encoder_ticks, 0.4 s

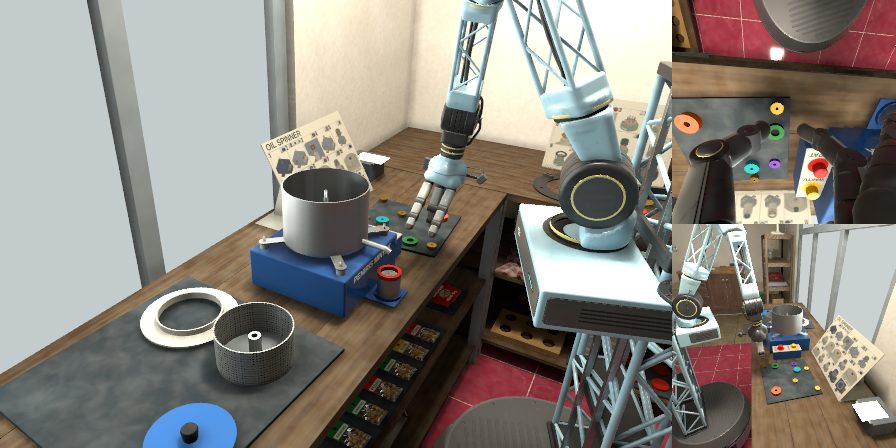R joints 11 23 -40 143 53 25 -170, 351 -278 119, 11 2 -99, 31 95 5, 35, tips 0 -31 176, 30 125 157, 0 28 178, -30 125 157. Torso joints 476. Base. Camera 376 1023 755, 17 -87 -46, -98 -20 1
2176,2310,1593,3675,2655,2335,113,35,0,-31,176,30,125,157,0,28,178,-30,125,157,476,0,0,2048

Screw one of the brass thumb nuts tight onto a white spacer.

2319,2324,1746,3670,2647,2278,90,35,0,-31,176,30,125,156,0,28,178,-30,124,157,475,0,0,2048
